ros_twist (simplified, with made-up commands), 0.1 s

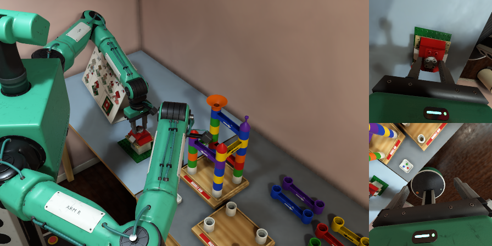R 484 -130 369, 0 0 -100, 0 -100 0, 110. L 366 341 123, 0 0 -100, -82 -57 0, 41. Base. Camera 436 -921 1234, 7 75 -65, 100 -8 2

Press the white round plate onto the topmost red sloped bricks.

right_twist: {linear: {x: 0.000, y: 0.000, z: 0.000}, angular: {x: 0.00, y: 0.00, z: 0.00}}
right_gripper: {position: 0.110}
left_twist: {linear: {x: -0.003, y: 0.002, z: 0.139}, angular: {x: 0.00, y: 0.00, z: 0.00}}
left_gripper: {position: 0.041}
cmd_vel: {linear: {x: 0.000, y: 0.000}, angular: {z: 0.00}}
